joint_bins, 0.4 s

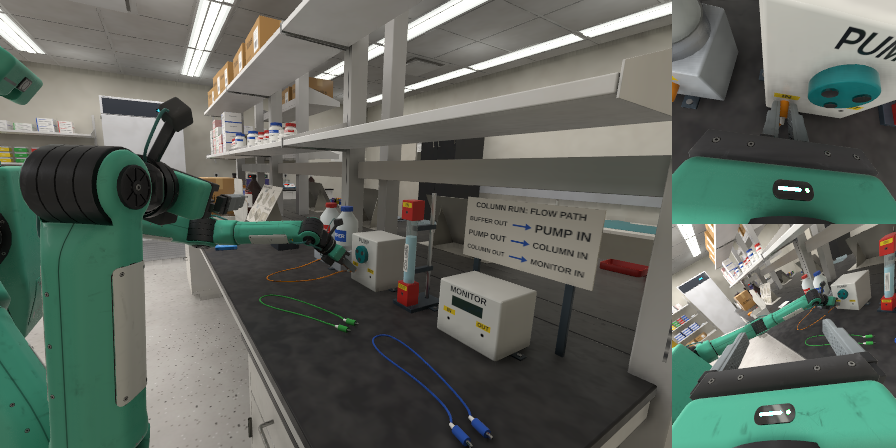R joints 31 31 33 138 -78 90 17, 408 -280 1259, 52 85 -7, 80 -51 -31, 110. L joints 73 9 -68 53 -148 59 48, 907 76 954, 73 1 -68, 1 -100 0, 13. Torso joints 627. Base. Camera 358 -808 1293, 47 86 -18, 88 -48 2

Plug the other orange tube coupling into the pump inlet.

119 130 127 132 104 126 129 234 127 132 128 138 127 134 132 69 128 128 128 128
